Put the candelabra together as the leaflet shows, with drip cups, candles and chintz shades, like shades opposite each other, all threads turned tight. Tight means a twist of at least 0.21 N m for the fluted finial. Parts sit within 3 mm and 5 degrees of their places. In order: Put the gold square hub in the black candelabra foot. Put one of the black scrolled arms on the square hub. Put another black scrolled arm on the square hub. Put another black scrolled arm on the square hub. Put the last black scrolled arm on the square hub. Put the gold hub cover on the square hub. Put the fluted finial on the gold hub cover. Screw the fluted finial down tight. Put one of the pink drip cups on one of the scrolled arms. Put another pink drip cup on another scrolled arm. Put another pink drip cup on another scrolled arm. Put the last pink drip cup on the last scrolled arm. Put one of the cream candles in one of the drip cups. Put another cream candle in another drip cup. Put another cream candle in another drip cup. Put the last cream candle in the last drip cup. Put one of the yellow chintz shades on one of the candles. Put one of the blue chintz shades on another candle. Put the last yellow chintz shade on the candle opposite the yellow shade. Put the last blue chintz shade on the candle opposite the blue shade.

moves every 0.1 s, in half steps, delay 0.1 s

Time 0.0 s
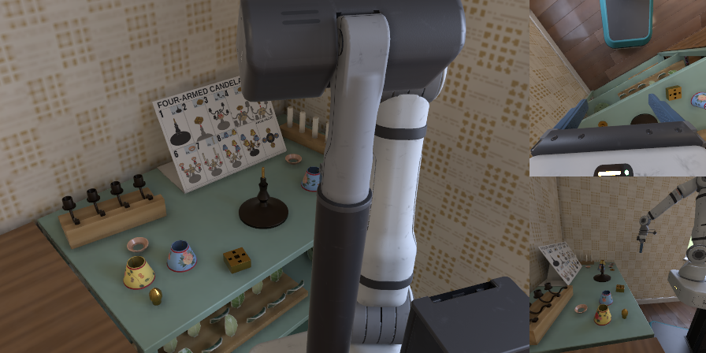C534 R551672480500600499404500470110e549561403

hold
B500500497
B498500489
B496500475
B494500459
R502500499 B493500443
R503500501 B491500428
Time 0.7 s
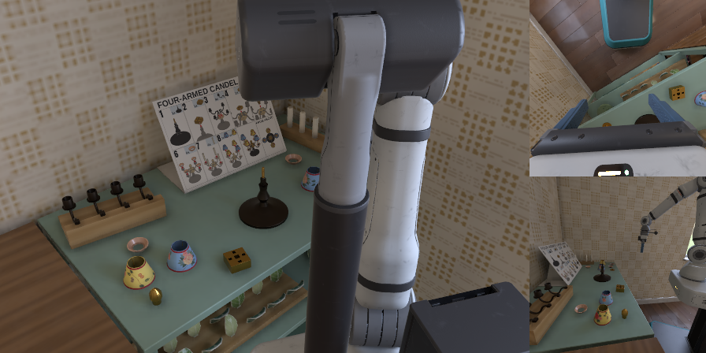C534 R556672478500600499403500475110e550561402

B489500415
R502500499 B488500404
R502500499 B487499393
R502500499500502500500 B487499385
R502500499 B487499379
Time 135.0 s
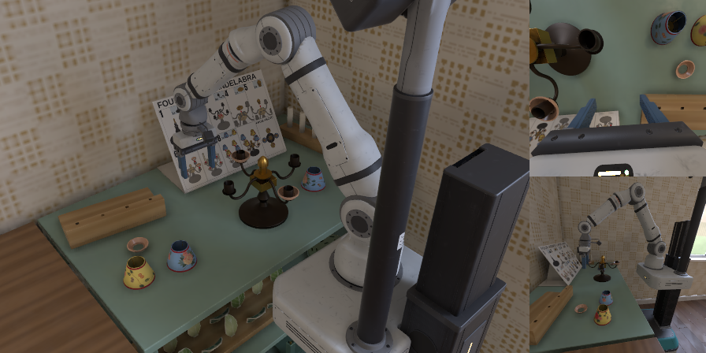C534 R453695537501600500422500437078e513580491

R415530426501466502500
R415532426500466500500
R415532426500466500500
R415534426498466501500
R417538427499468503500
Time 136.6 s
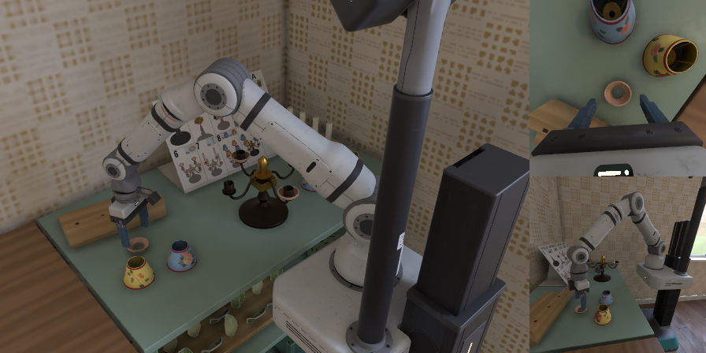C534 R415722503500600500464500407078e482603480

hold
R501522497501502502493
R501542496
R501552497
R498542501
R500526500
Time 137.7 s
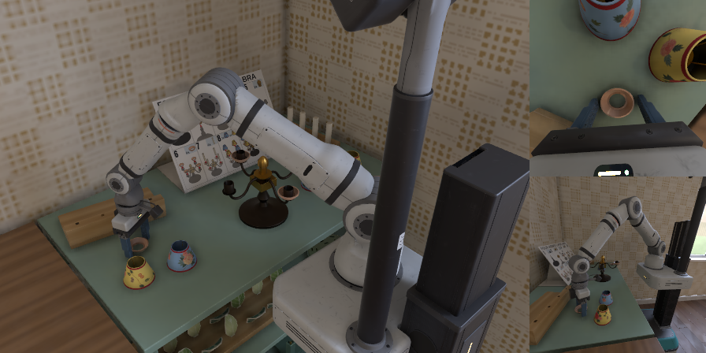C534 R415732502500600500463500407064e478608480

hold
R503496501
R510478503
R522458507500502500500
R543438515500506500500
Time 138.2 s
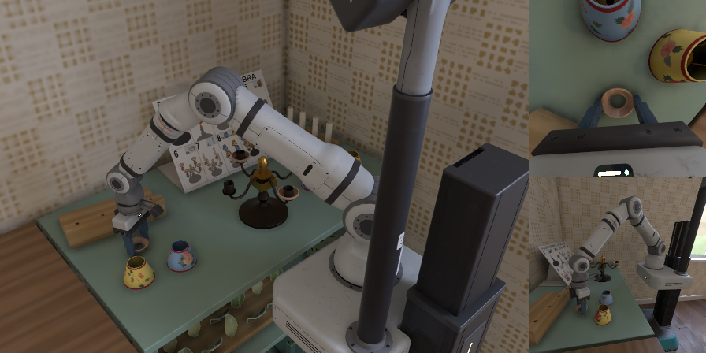C534 R416731502500600500463500407056e479607481

R565428522500510500500
R581426527500516500500
R588428527500520500500
R590430528499522498500
R590430528499520498500
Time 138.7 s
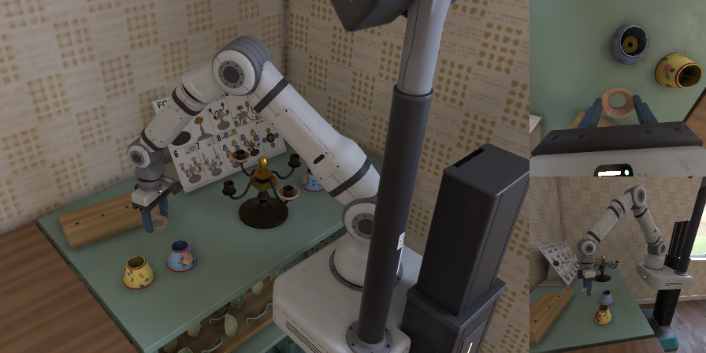C534 R432714508499600500454500411056e493590481

R591430530499520498500
R590430528500520500500
R590430528500522500500
R590430528499522498500
R590432528499520498500
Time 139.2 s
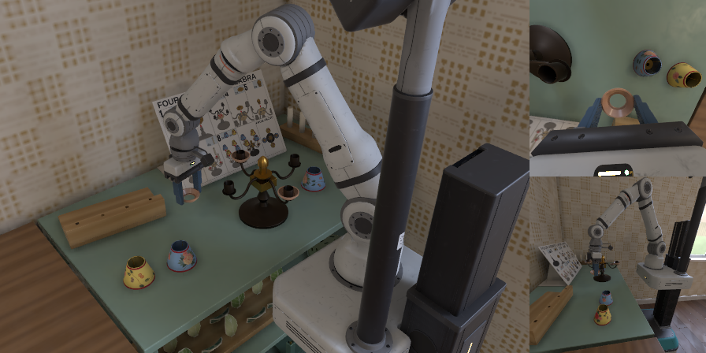C534 R454697515499600500439499421056e514575480

R588438529499520498500
R586466527499516498500
R577498526501512497500
R550524516
R522530507
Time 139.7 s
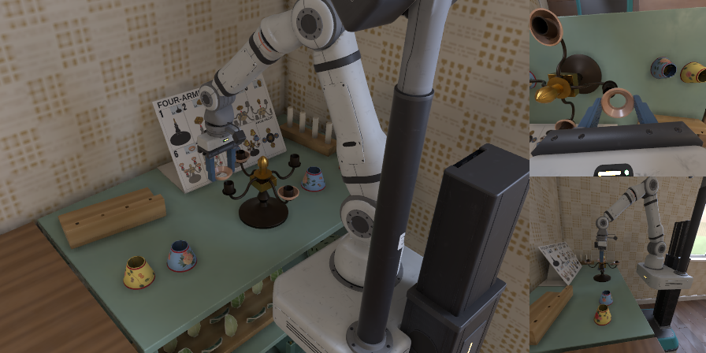C534 R476686522500600499427499431056e531567477

R504522501500500500500
hold
hold
hold
hold
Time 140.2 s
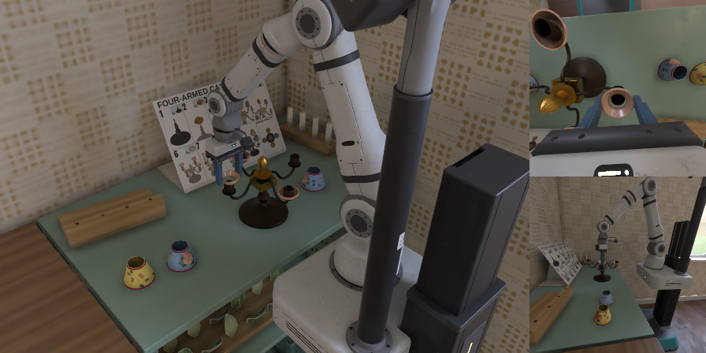C534 R478690523500600500427500432056e530568478

R498502501
R496504501
R497508503
R499508503
R500510500
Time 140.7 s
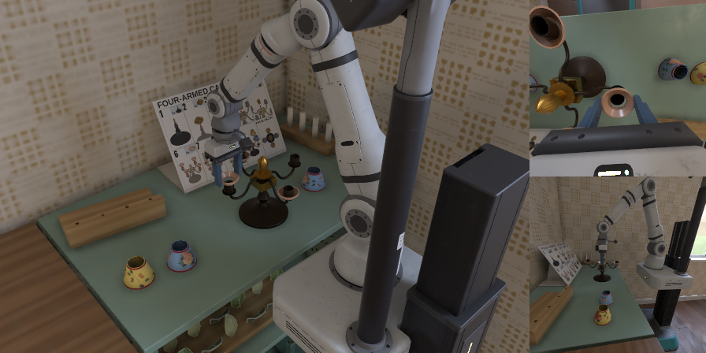C534 R478692523500600500427500432056e529569479

R499512498
R500512500
R500512500
R500510500
R500510500
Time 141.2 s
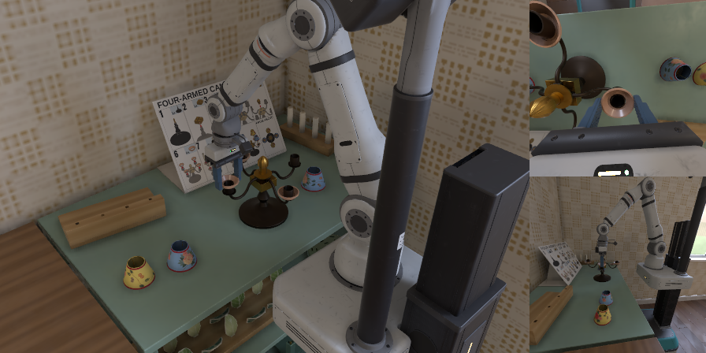C534 R478695523500600500427500432056e527569481

R500510500
R502512499
R500512500
R500512500
R500510500
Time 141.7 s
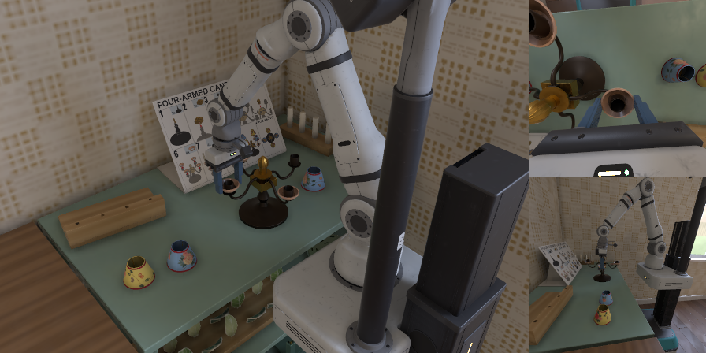C534 R478698523500600500427500432056e526570482

R500510500
R500508500
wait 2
R500500500500500500510
R500500500500500500514
hold
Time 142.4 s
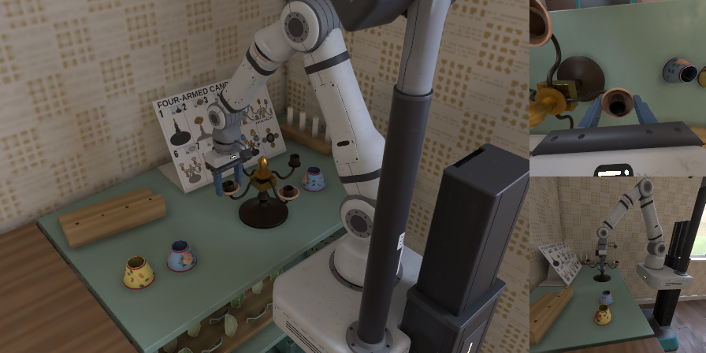C534 R478699523500600500427500432056e525571483

hold
hold
R500496500
R500476500
R500450500500500500508
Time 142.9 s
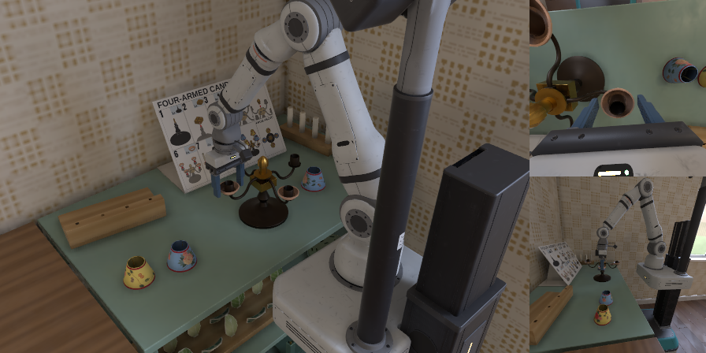C534 R478699523500600500427500432070e526570482

R501420502500502500500
R507402502500506500500
R527398512500510500500
R550410523500514500500
R578446536499520498500
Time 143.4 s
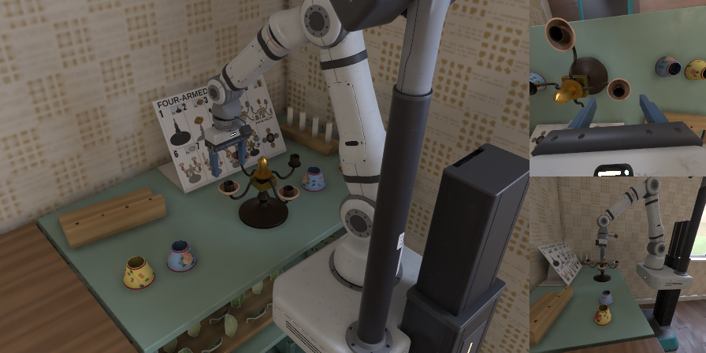C534 R480680524500600500424500435078e535565474

R596482545499524498500
R606510548499526498500
R606520548500528500500
R606524548502530499500
R606526548501530497500
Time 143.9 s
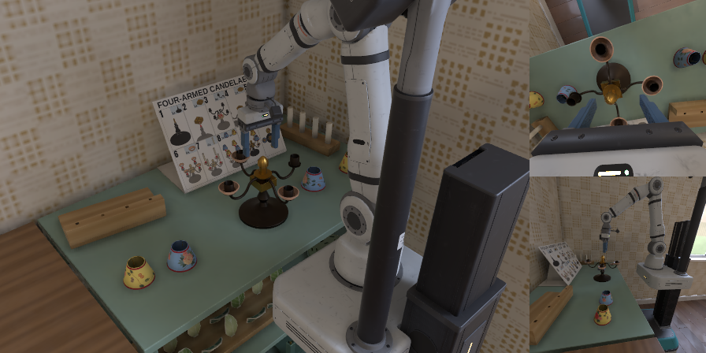C534 R502675535500600499413499451078e546563472

R608526547501530497500
R606526548499530498500
R606526548499530498500
R606526548501530497500
R606526550501530497500
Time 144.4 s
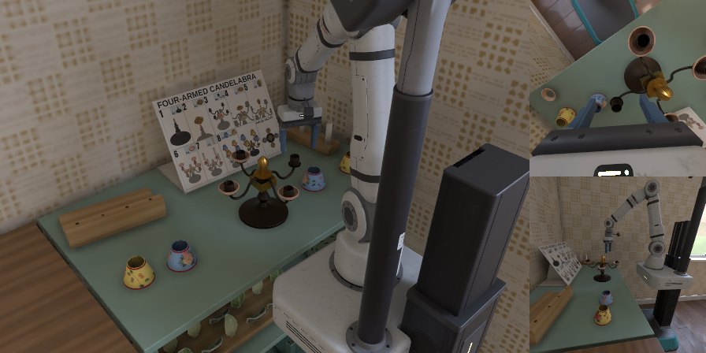C534 R531681548500600499403500478078e552564480

R606524550502530499500
R608526549500530500500
R608526547501530497500
R606526548501530497500
R606526548501530497500
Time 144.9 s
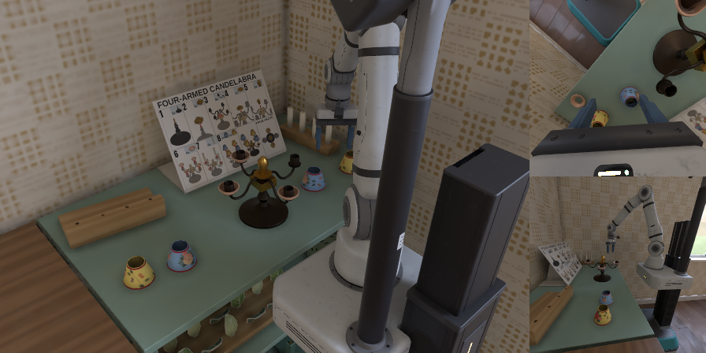C534 R557687560500600499400500504078e560568491

R606526550500530500500
R606528550499530498500
R603536547499528498500
R596548545501528497500
R580570536502524499500
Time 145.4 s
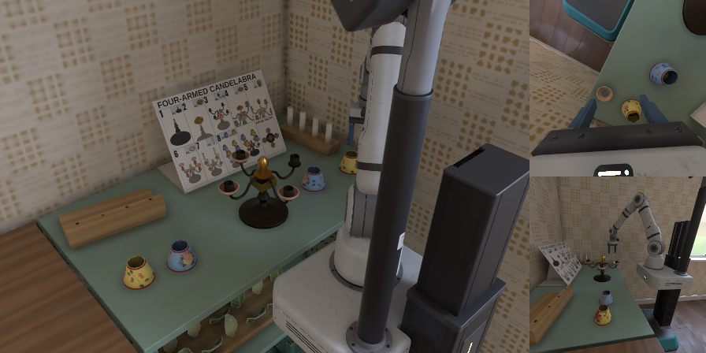C534 R580694571500600499404501526078e568574502

R560590528502520499500
R535602515502514499500
R515600507501510497500
R504580501499506498500
R500554500
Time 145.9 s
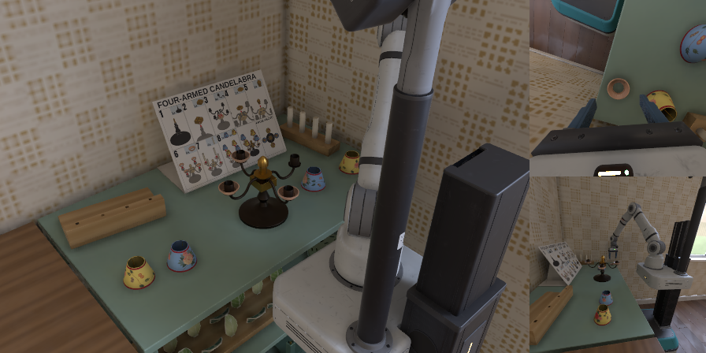C534 R594717577501600499409501542078e578588520

R500526500
hold
hold
R500500500
hold
R499512503503500501493
